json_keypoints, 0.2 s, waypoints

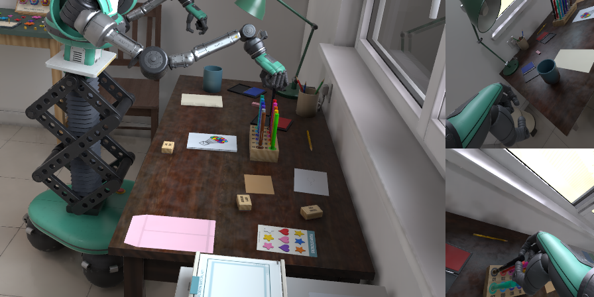R 712 -179 186, 7 0 -100, 91 -41 7, 2, tips 18 34 106, 19 57 108, 7 45 63, -10 42 56, -22 41 51. L 356 467 196, 0 -1 -100, -94 34 0, 14, tips 17 -27 107, 17 -67 108, 7 -43 74, -10 -40 66, -21 -39 60. Base. Camera 622 -1859 780, -4 90 -44, 99 8 8
{"right": {"points": [703.3, -178.8, 305.6, 702.1, -174.1, 185.1, 722.2, -183.2, 186.6], "thumb": [17.8, 33.8, 106.2], "index": [18.5, 56.9, 107.7], "middle": [6.7, 44.9, 62.7], "ring": [-10.0, 42.3, 56.1], "little": [-21.8, 41.5, 50.8]}, "left": {"points": [356.5, 467.8, 315.7, 340.3, 473.0, 195.8, 372.0, 461.5, 195.7], "thumb": [17.1, -26.5, 106.5], "index": [17.1, -67.4, 108.1], "middle": [6.7, -43.1, 73.7], "ring": [-9.8, -40.2, 66.3], "little": [-21.4, -38.6, 59.9]}, "base": [0.0, 0.0, 0.000]}

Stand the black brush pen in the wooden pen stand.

{"right": {"points": [703.2, -172.4, 297.1, 703.6, -171.1, 176.7, 721.8, -179.3, 178.3], "thumb": [18.4, 41.7, 102.2], "index": [20.5, 48.3, 102.5], "middle": [6.8, 45.0, 62.7], "ring": [-10.5, 41.7, 56.7], "little": [-21.5, 41.5, 50.7]}, "left": {"points": [356.0, 468.2, 315.4, 340.0, 473.3, 195.4, 371.4, 461.9, 195.4], "thumb": [16.9, -26.3, 106.6], "index": [16.8, -67.4, 108.0], "middle": [6.7, -43.1, 73.8], "ring": [-9.8, -40.5, 65.9], "little": [-21.2, -38.6, 60.0]}, "base": [0.3, 0.5, -0.001]}
